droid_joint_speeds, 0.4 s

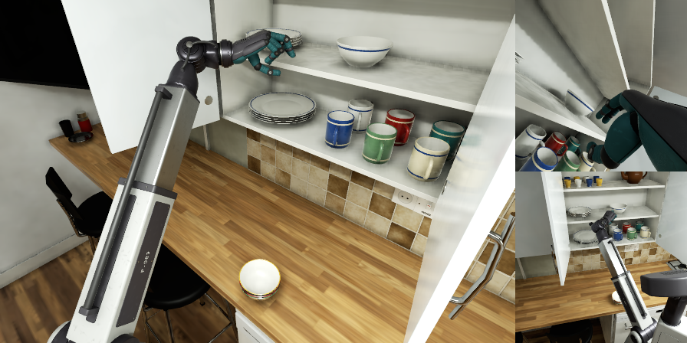R joints 24 133 209 -71 -70 44, 539 -427 1648, 5 -80 -59, 4 -59 81, 42, tips 15 19 122, 24 76 123, 7 76 123, -8 32 78, -18 32 70. Torso joints 706. Camera -272 -323 1863, 83 -4 -56, -5 -100 -1

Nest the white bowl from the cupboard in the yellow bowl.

[0.04, 0.07, 0.046, 0.10, 0.10, -0.10, 0.54, 0.000, 0.000, 0.000, 0.000, 0.000, 0.000, 0.000, 0.000, 0.000, 0.000, 0.000, 0.000, 0.000, 0.000, 0.000, 0.000]
